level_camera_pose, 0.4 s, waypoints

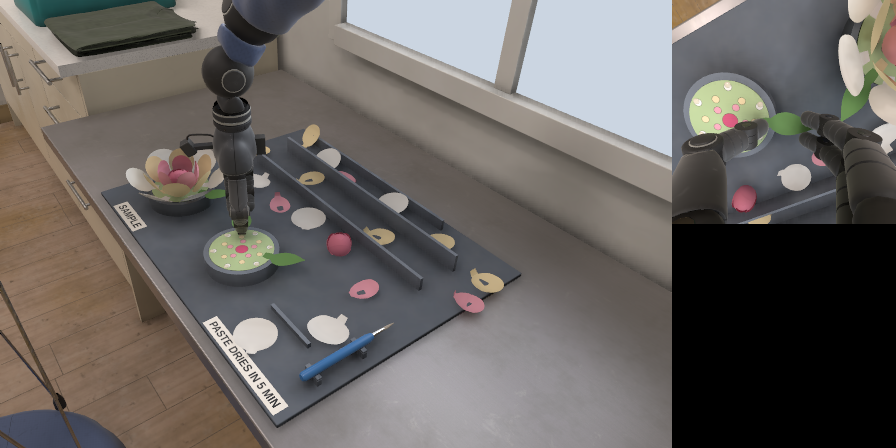R -153 575 803, -1 100 3, -15 -3 99, 41, tips 0 -32 176, 15 31 178, -15 32 177. Base. Camera 634, 2 60 80, 100 -3 0
R462644451499600503485497599041t500500500i500500500m500500500 B500500500

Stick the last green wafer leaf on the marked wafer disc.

R462644452499600503485497599054t500492501i500505500m500504501
